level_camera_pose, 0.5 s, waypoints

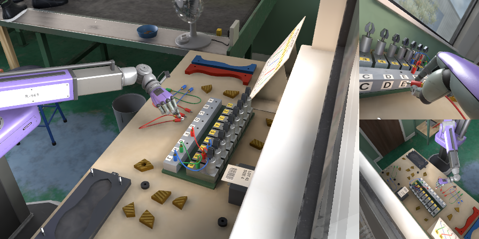R -47 885 1175, 47 81 -35, 28 -51 -81, 0, tips 16 34 122, 17 58 121, 7 33 71, -8 29 65, -17 31 57. Base. Camera 962, -3 61 79, 100 4 0
R488721544547581465528449419000t500500500i500500500m500500500r500500500l500500500 B500500500

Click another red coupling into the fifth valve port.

R494716541539582458570444455000t502516494i502485495m500500499r499500498
